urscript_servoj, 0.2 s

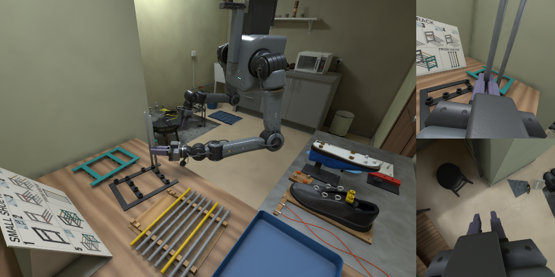R joints -22 8 -9 128 -3 -88 3, 354 -206 45, 30 0 -96, 21 -98 6, 24. L joints -9 14 -5 100 -9 4 13, 576 218 143, 96 -29 2, -29 -96 0, 10. Torso joints 482. Base. Camera 585 985 644, -29 -81 -51, -95 32 3
servoj([-0.3819, 0.1336, -0.1617, 2.2340, -0.0576, -1.5416, 0.0445]) # right
rq_move(190) # right
servoj([-0.1588, 0.2516, -0.0872, 1.7442, -0.1564, 0.0725, 0.2305]) # left
rq_move(227) # left
set_torso([0.482])
set_base([0.000, 0.000, 0.0000])

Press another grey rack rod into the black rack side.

servoj([-0.3830, 0.1332, -0.1607, 2.2371, -0.0578, -1.5439, 0.0435]) # right
servoj([-0.1574, 0.2541, -0.0867, 1.7490, -0.1607, 0.0491, 0.2359]) # left
rq_move(200) # left
set_base([0.000, 0.000, 0.0003])
